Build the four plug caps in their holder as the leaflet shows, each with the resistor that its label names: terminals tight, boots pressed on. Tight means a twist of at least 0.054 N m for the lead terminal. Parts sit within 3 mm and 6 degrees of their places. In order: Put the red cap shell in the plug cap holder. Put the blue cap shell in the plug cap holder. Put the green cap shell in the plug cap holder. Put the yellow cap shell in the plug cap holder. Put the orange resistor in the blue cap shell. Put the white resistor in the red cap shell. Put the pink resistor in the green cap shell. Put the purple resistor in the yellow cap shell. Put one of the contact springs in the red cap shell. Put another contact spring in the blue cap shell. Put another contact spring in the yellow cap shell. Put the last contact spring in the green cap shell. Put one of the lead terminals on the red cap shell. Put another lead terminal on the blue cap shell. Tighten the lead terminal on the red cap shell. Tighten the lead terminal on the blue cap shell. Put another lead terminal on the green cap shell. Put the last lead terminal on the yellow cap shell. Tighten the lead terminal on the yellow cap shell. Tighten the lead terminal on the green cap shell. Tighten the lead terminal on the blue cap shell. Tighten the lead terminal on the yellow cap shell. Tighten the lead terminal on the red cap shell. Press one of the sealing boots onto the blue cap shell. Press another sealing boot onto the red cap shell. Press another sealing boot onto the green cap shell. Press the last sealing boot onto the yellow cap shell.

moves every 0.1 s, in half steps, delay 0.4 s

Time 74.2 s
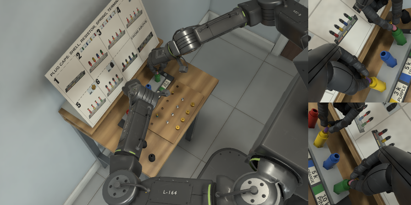C567 R499773397500600500400500506001t513532605i520545606m506546605r492535553l482533548e592719423 L482773372500600500544500410001t513469604i520454606m505457605r492465553l482467548e481712278

hold
hold
hold
Rt500502500i500499500m500499500 Lt501499500i499502500
Rt500501500i500499500m500499500 Lt499500500i500501500
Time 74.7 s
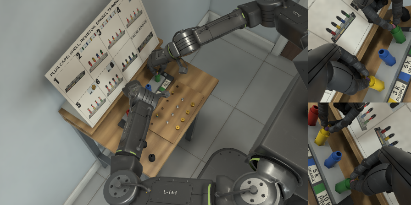C567 R499775397500600500400500506001t512532605i520545606m506546605r492535553l482533548e592720423 L482775372500600500544500410001t513469604i520454606m505457605r492465553l482467548e482713278

Rt500499500i500501500m500501500 Lt500501500i500499500m500499500
Rt500498500i500502500m500502500 Lt500502500i500498500m500498500
Rt500498500i500503500m500503500 Lt501502500i500497500m500497500
Rt500497500i500503500m500503500 Lt500503500i500497500m500496500
Rt500493499i499509499m500508499r500500501l500500501 Lt500507500i500492499m500489500r500500501l500500501
Rm500506499 Lt500505500r500500502
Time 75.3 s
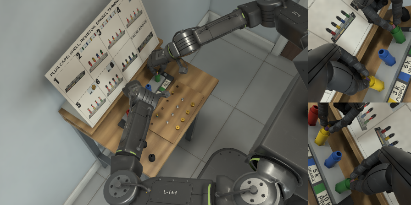C567 R499775397500600500400500506003t512531605i521546606m506547605r492535553l482533548e592720423 L482775372500600500544500410002t512470604i520453606m505457605r492465553l482467548e482713278

Rm500504500r500500502l500500502
Ll500500501
R501494499 L501494499r500500501
R501486499r500499501 L501484499
R504480493 L506478494r500501501
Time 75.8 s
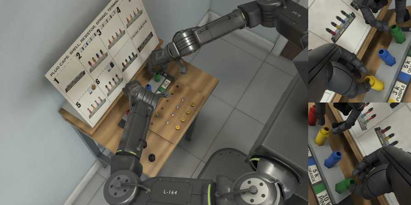C567 R499775397500600500400500506018t512524604i520555605m506555604r492534554l482533549e592720423 L482775372500600500544500410018t513477604i520445605m505446605r492466554l482467549e482713278

R510478485 L514476489500502500500l501500501
R524484465500498500500 L533480476500504500500
R539490440500494500500e514504503 L559486460500506500500
R556496414500492500500e518512499 L583494442500510500500
R569500396500490500500e518518496 L601502429500512500500
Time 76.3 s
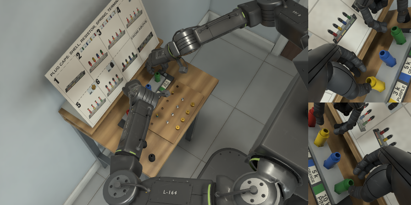C567 R499773397500600500400500506020t512523604i520556605m506555605r492534555l482533550e593720423 L482773372500600500544500410020t513477604i520444605m505445605r492466555l482467550e481712278

R572508393500490500500 L603514428500512500500
R565524403500490500500 L591530436500510500500e512524463
R549540427500492500500 L567546451499508499500
R532556452 L541560471
R517556475 L520558486
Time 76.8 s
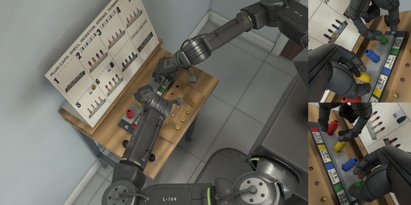C567 R509772382500600500400500501020t512523604i520556605m506555605r492534556l482533550e596722423 L497771362499600500539500408020t513477604i520444605m505445605r492466556l482467550e482714269

R509546489 L509546494
R504530496500498500500 L504528499
hold
hold
hold
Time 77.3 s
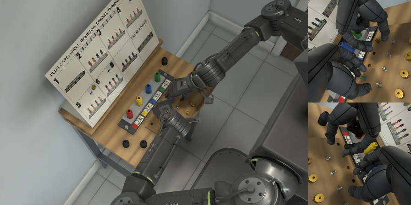C567 R517781370500600500400500497020t512523604i520556605m506555605r492534556l482533550e599729419 L507781355500600500535500406020t513477604i520444605m505445605r492466556l482467550e485720266

hold
R501512499 L501510499
R500524500499500499500 L501522499
R501530499 L501530499
R503528500 L501530499
R503524500 L501524499
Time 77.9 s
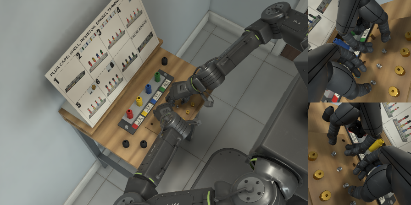C567 R517784370500600500400500497020t512523604i520556605m506555605r492534556l482533550e599730418 L508784355500600500535500406020t513477604i520444605m505445605r492466556l482467550e486721266

R503520500 L501518499
R501512499 L501510499
L501506499
hold
hold
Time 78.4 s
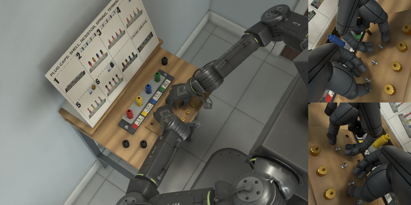C567 R518790370500600500400500497020t512523604i520556605m506555605r492534556l482533550e600732417 L508790355500600500535500406020t513477604i520444605m505445605r492466556l482467550e487724266

hold
Rt500502500i500498500m500497500 Lt500497500i500502500m500502500
Rt500504500i500496500m500495500 Lt500495500i500505500m500504500
Rt500504500
Rt500504500i500496500m500495500 Lt500496500i500505500m500504500
Rt500504500i500496500m500495500 Lt500496500i500505500m500504500
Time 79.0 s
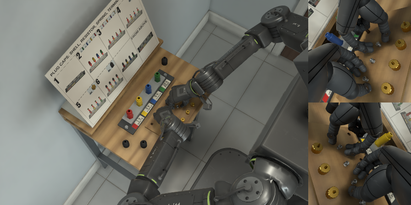C567 R518791370500600500400500497019t512523604i520556605m506555605r492534556l482533550e600732416 L508791355500600500535500406019t513476604i520444605m505445605r492466556l482467550e487724266

Rt500504500i500496500m500495500 Lt500496500i500505500m500504500
Rt500504500i500496500m499495500 Lt500496500i499505500m500504500
Rt500504500i500495500m499495500 Lt500496500i499505500m500504500
Ri500495500 Li500505500m500504500
Rt500501500i500499500m500499500 Lt500497499i500502499m501500500
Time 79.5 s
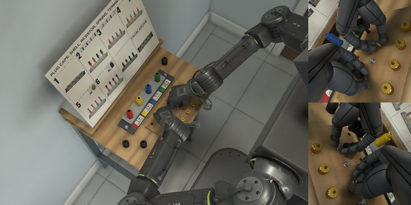C567 R518791370500600500400500497006t512530604i520549605m506547605r492534556l482533550e600732416 L508791355500600500535500406005t513470604i520452605m505451605r492466556l482467550e487724266

Rt501504498i499499499m500500499r500500499l500500499 Lt500495498i499502498m500500499r500500498l500500498
Rr500500498l500500498 Lt500493498i499503499m500503499
R501496499t501506498i500497499m500498499 L501496499r500500498l500500498
R501484499t501505499i500496499r500500498l501501498 L501484499r500499498l500499498
R501466499 L501466499
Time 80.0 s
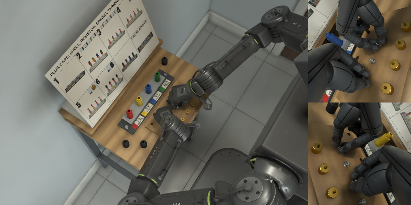C567 R518791370500600500400500497001t512531605i520547606m505543605r492534555l482533550e600732416 L508791355500600500535500406001t513468605i520456606m505453605r492466555l482467550e487724266

R500438500 L501438499e482468498
R499412501m500499500r500501499 L500412500e473454498
R487398507500502500500e478458527 L486398503e470444498
R470398515500504500500e466456522 L466398505500498500500i499504498r500500499e472440494
R440420533500506500500e452460514 L433420509500494500500e476442490
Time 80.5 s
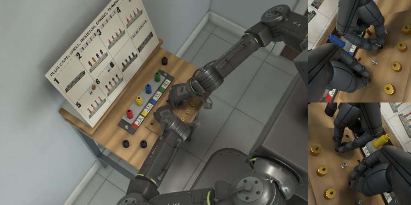C567 R517786370500600500400500497000t513533604i521547606m505542605r492534553l483534547e599731418 L508786355500600500535500406000t513467605i520456606m505454606r492466552l482466547e486722265

R413446546500510500500e441468502 L402446514500492500500e480448491
R396472557500512500500 L377472517500490500500
R392486561500512500500 L368486520500488500500
R410498551501510501500 L382494517500488500500t502495499i499501500m500504498
R433504537501508501500 L406500513501490501500
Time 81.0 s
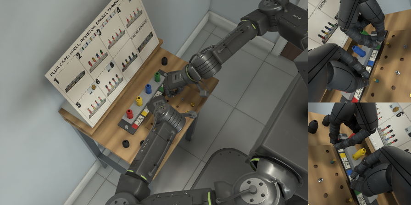C567 R509768375500600500400500500000t513533604i521547606m505542605r492534552l483534547e592723421 L498768356500600500537500407000t513467605i520457605m505454606r492466552l482466547e481711264

R464516521 L442510509t500495498i499503499m500503498
R486524508 L470520504
R497526503 L490524501
R503520500 L499522499
L503514500
